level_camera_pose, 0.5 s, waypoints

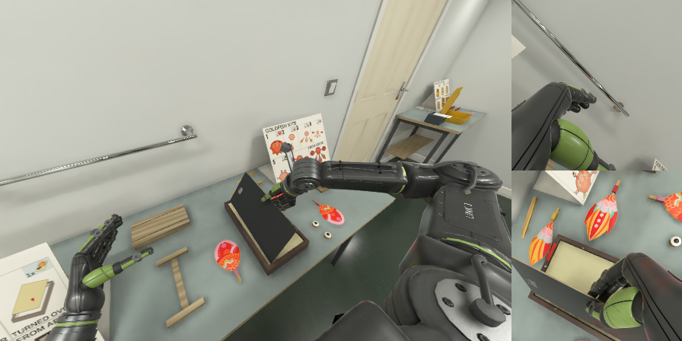R 34 439 415, -75 65 10, 59 59 55, 0, tips 15 42 124, 21 55 125, 4 55 125, -12 53 121, -27 52 109. L -284 348 218, 55 -10 83, 81 29 -51, 96, tips 15 12 123, 21 -106 124, 4 -106 125, -13 -107 122, -28 -104 102. Base. Camera 604, 0 60 80, 100 0 0
R509610354425565510559559555000t500500500i500500500m500500500r500500500l500500500 L429587304555490583581529449096t500500500i500500500m500500500r500500500l500500500 B500500500

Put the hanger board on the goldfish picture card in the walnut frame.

R511615357425566506559563551000t500513495i499492497m501497498r500498499
